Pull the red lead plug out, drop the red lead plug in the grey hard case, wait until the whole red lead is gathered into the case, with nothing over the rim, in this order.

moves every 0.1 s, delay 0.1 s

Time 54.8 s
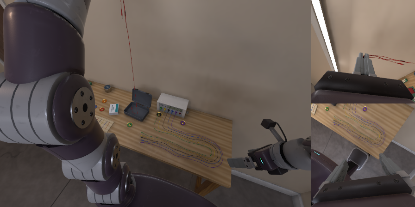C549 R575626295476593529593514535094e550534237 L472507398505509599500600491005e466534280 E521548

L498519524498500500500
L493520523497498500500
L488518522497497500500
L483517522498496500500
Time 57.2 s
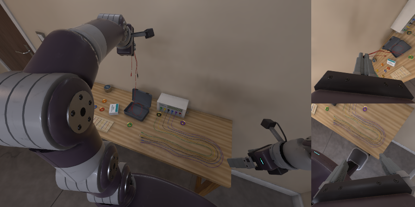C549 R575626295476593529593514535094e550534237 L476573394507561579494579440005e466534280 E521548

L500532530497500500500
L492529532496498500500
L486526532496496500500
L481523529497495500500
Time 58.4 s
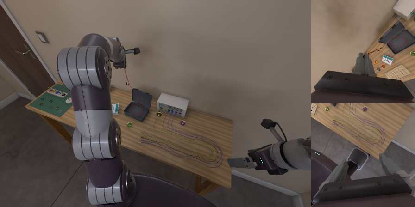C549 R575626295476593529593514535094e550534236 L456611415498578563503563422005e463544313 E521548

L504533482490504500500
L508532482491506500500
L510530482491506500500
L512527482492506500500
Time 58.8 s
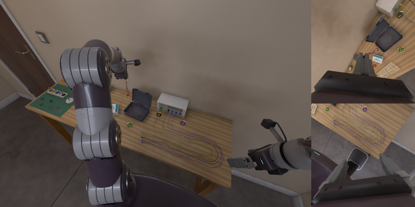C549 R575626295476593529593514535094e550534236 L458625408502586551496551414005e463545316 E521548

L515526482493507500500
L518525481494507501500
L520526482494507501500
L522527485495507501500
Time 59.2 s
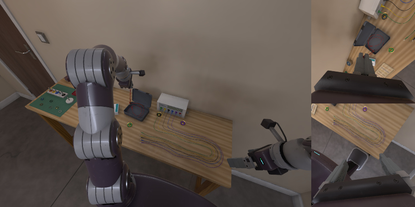C549 R575626295476593529593514535094e550534236 L466637400506590542487543411005e465547318 E521548

L522528490496507500500
L520528496497506500500
L516529504498505500500
L512528510500505500500
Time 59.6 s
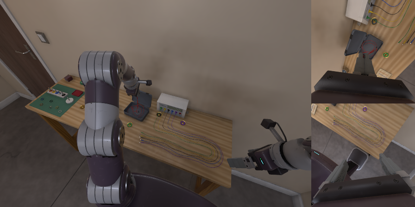C549 R575626295476593529593514535094e550534236 L474650399509593537478538410005e467552324 E521548

L506526515501504500500
L500524517501503500500
L495520518501502499500
L490516518
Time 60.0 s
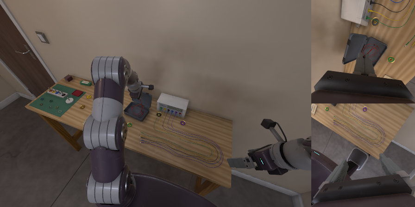C549 R575626295476593529593514535094e550534236 L475661406511593536473538411005e467561333 E521548

L485513518502501500500
L480511518
L474510517
L471510515
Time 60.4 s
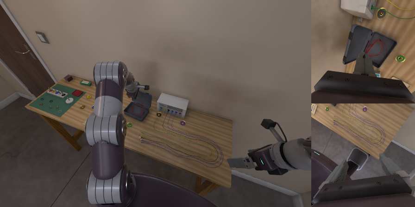C549 R575626295476593529593514535094e550534236 L467667414512592537472539412005e463569340 E521548

L470513511502500500500
L471515505502501500500
L478517498501502500500
L487519491500502500500
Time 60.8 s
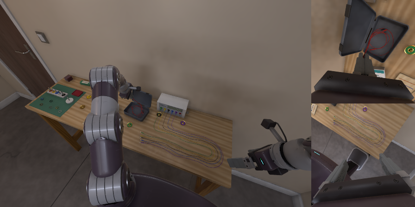C549 R575626295476593529593514535094e550534236 L456674417513592538471540413005e456576343 E521548

L496519487
L504518483501502500500
L510517482
L514515482500502500500
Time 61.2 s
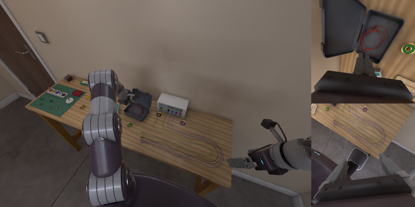C549 R575626295476593529593514535094e550534236 L456682411514591538469541414005e456578343 E521548

L516514482
L517513483500501500500
L517514485
L517516486500501499500
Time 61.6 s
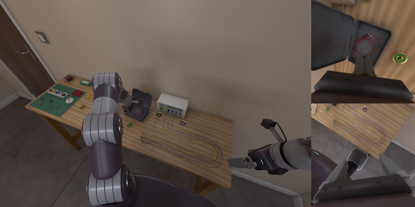C549 R575626295476593528593514535094e550534236 L463689404514591538467540415005e459580341 E521548

L515520490
L512522494
L507519498
L502513500501500500500
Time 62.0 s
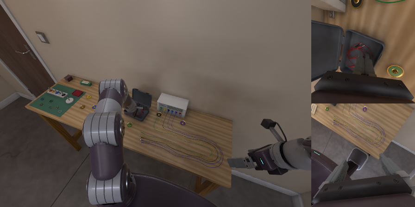C549 R575626295476593529593514535094e550534236 L468698401515592537467540415005e462588341 E521548

L500506500
hold
hold
hold
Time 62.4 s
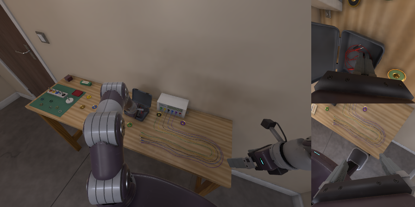C549 R575626295476593529593514535094e550534236 L468700402515591538467541415005e462590341 E521548

hold
hold
hold
hold
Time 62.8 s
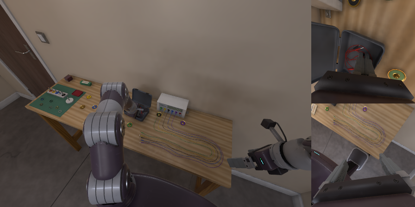C549 R575626295476593529593514535094e550534236 L468700401515591538467541415005e462590341 E521548

hold
hold
hold
hold
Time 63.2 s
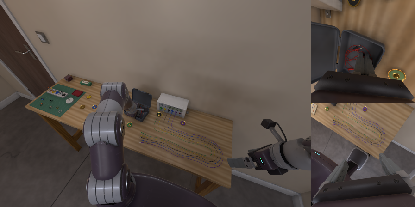C549 R575626295476593529593514535094e550534236 L468700401515591538467541415005e462590341 E521548

hold
hold
hold
hold
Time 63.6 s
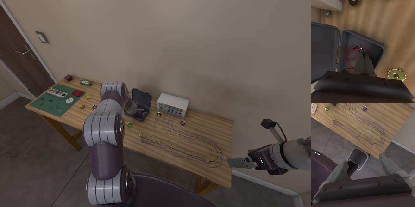C549 R575626295476593529593514535094e550534236 L468700401515591538467541415005e462590341 E521548

hold
hold
hold
hold
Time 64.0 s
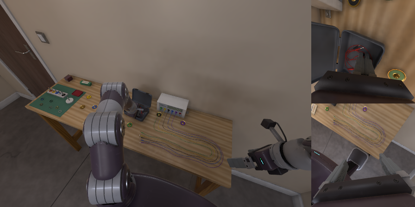C549 R575626295476593529593514535094e550534236 L468700401515591538467541415005e462590341 E521548

hold
L500499499500500500515
L500499499500500500508
hold
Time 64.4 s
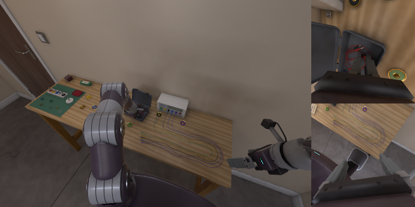C549 R575626295476593529593514535094e550534236 L468700402515591538467541415018e462589341 E521548

L499495497
L499485497
L498476496
L497472494500500500540
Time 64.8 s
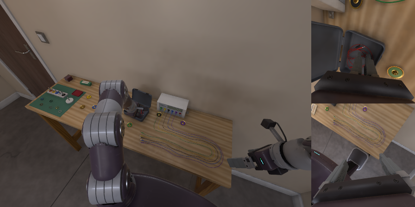C549 R575626295476593528593514535094e550534236 L468694400515591538467541415013e462584340 E521548

L494470495500500500540
L491470497501500500540
L484469501502499500540
L475467505504498499540
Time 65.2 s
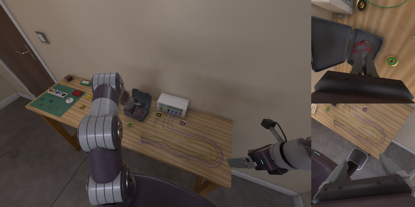C549 R575626295476593529593514535094e550534236 L463681400515590540468543416021e459574336 E521548

L471467507505499498540
L470468507505499498540
L476475506503499499540
L484483504502499499511
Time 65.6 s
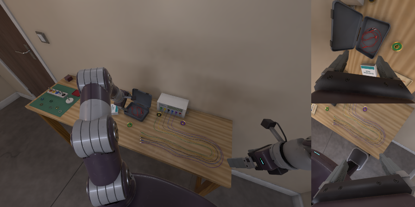C549 R575626295476593529593514535094e550534237 L452669403517587546471549418093e453567331 E521548

L491490502502499500500
hold
L500498499
hold
hold
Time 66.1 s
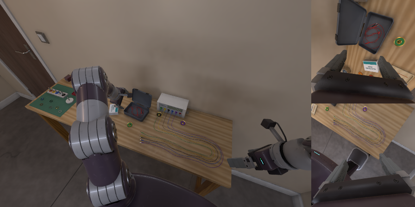C549 R575626295476593529593514535094e550534236 L449666404516586548471550419094e452566330 E521548

hold
hold
hold
hold
L500498499
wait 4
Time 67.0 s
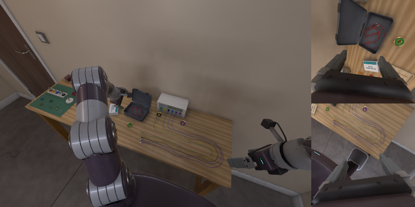C549 R575626295476593529593514535094e550534236 L449666404516586548471550419094e452566330 E521548

hold
hold
hold
hold
